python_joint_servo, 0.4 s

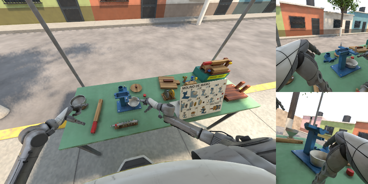R joints 6 38 -42 88 -29 17 80, 548 -132 74, 26 64 -73, 70 39 60, 74, tips 9 -10 133, 16 112 134, 7 47 80, -11 43 71. L joints -13 37 1 131 66 -47 14, 479 264 212, 17 -67 -72, -93 13 -34, 74, tips 9 10 133, 17 -112 134, 7 -47 80, -10 -43 72. Torso joints 821. Base. Head -12 49. Camera 130 -15 757, 64 -13 -75, -20 -98 0
right.servo_j([0.113, 0.663, -0.728, 1.534, -0.506, 0.294, 1.391])
right.gripper.move(0.074)
right.move_thumb(0.009, -0.010, 0.133)
right.move_index(0.016, 0.112, 0.134)
right.move_middle(0.007, 0.047, 0.080)
right.move_ring(-0.011, 0.043, 0.071)
left.servo_j([-0.234, 0.647, 0.017, 2.293, 1.156, -0.818, 0.241])
left.gripper.move(0.074)
left.move_thumb(0.009, 0.010, 0.133)
left.move_index(0.017, -0.112, 0.134)
left.move_middle(0.007, -0.047, 0.080)
left.move_ring(-0.010, -0.043, 0.072)
torso.move(0.821)
base.move(0.000, 0.000, 0.000)
head.move(-0.201, 0.852)

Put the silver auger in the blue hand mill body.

right.servo_j([0.117, 0.769, -0.850, 1.720, -0.480, 0.036, 1.590])
right.gripper.move(0.062)
right.move_thumb(0.010, -0.001, 0.134)
right.move_index(0.016, 0.104, 0.135)
right.move_middle(0.007, 0.047, 0.081)
left.servo_j([-0.259, 0.563, -0.066, 2.291, 1.023, -0.817, 0.266])
left.gripper.move(0.058)
left.move_thumb(0.011, -0.001, 0.134)
left.move_index(0.017, -0.099, 0.135)
left.move_middle(0.006, -0.047, 0.080)
left.move_ring(-0.011, -0.043, 0.072)
head.move(-0.200, 0.853)
